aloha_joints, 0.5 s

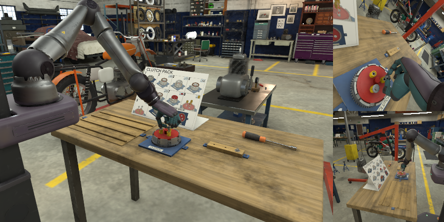R joints -19 60 -46 116 -33 -12 93, 472 -216 74, 1 -3 -100, 52 -86 3, 7, tips 17 31 107, 18 62 108, 7 44 66, -10 42 59, -21 41 53. Torso joints 797. Base. Camera -244 -780 489, 73 59 -34, 63 -78 0
[-0.338, 1.043, -0.809, 2.032, -0.580, -0.203, 1.615, 0.07, 0.017, 0.031, 0.107, 0.018, 0.062, 0.108, 0.007, 0.044, 0.066, -0.010, 0.042, 0.059, -0.021, 0.041, 0.053, 0.797, 0.000, 0.000, 0.000]

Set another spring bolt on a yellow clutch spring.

[-0.338, 1.063, -0.809, 2.029, -0.568, -0.215, 1.616, 0.04, 0.017, 0.032, 0.105, 0.019, 0.059, 0.106, 0.007, 0.044, 0.066, -0.010, 0.042, 0.059, -0.021, 0.041, 0.053, 0.797, 0.000, 0.000, 0.000]
